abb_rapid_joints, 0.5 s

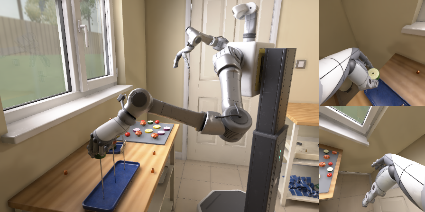R joints 91 50 -58 111 -111 96 -104, 559 -59 430, 0 0 -100, 100 0 0, 104, tips 9 -10 133, 25 112 135, 7 113 135, -11 113 131. L joints -35 44 52 103 35 -68 69, 198 869 202, 42 2 -91, 5 -100 0, 22, tips 14 -22 134, 17 -73 135, 7 -48 68, -11 -47 60. Torso joints 786. Base. Camera -397 1192 536, 67 -70 -26, -73 -69 -1
T_ROB_R: MoveAbsJ [90.8,50.5,-58.0,110.9,-110.8,95.6,-103.7], vmax, fine, tool0;
T_ROB_R: g_MoveTo 103.7;
T_ROB_R: Set_thumb [8.8,-10.0,133.1];
T_ROB_R: Set_index [24.9,112.2,134.9];
T_ROB_R: Set_middle [6.5,112.7,135.3];
T_ROB_R: Set_ring [-11.4,113.1,131.3];
T_ROB_L: MoveAbsJ [-34.6,43.6,52.1,102.8,35.0,-67.6,68.9], vmax, fine, tool0;
T_ROB_L: g_MoveTo 22.4;
T_ROB_L: Set_thumb [13.9,-22.1,134.0];
T_ROB_L: Set_index [17.1,-73.1,135.3];
T_ROB_L: Set_middle [6.6,-48.3,67.9];
T_ROB_L: Set_ring [-11.1,-47.1,60.3];
Set_torso [786.4];
Set_base [0.0,0.0,0.0];

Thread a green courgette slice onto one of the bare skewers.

T_ROB_R: MoveAbsJ [90.8,50.4,-58.1,110.9,-110.8,95.6,-103.7], vmax, fine, tool0;
T_ROB_L: MoveAbsJ [-31.3,39.2,47.6,97.5,30.2,-60.8,67.0], vmax, fine, tool0;
T_ROB_L: g_MoveTo 7.2;
T_ROB_L: Set_thumb [11.9,-33.1,132.0];
T_ROB_L: Set_index [17.6,-62.4,132.7];
T_ROB_L: Set_middle [6.6,-48.1,68.1];
T_ROB_L: Set_ring [-11.1,-46.5,60.2];
Set_base [0.1,0.0,0.0];
